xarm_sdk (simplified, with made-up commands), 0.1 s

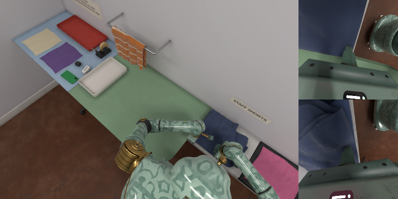R 451 -60 40, 14 21 -97, -99 4 -13, 0. L 446 79 34, 15 -14 -98, -99 4 -16, 0. Base. Camera -14 74 1129, 39 32 -86, 63 -77 -1
right.set_servo_cartesian([450.8, -59.7, 39.5, -172.2, 12.1, -90.7])
right.set_gripper_position(0)
left.set_servo_cartesian([446.3, 78.5, 34.3, -171.0, -7.7, -93.3])
left.set_gripper_position(0)
base.move(0.0, 0.0, 0.0)

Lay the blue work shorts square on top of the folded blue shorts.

right.set_servo_cartesian([452.5, -71.2, 37.6, -172.3, 11.8, -90.9])
right.set_gripper_position(3)
left.set_servo_cartesian([446.5, 79.2, 31.7, -171.2, -7.5, -93.2])
